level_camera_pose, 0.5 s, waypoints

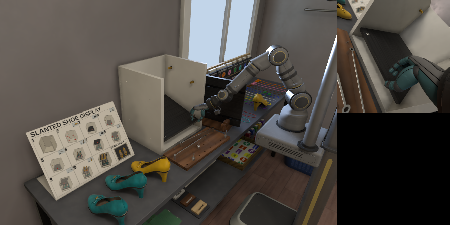R 165 649 1202, -19 98 11, -94 -22 27, 24, tips 13 21 104, 20 57 105, 6 58 106. Base. Camera 773, 1 45 89, 100 -2 0
R541662551481598511406478527024t500500500i500500500m500500500 B500500500

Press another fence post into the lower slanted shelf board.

R535670495499600499400499494024i500501500
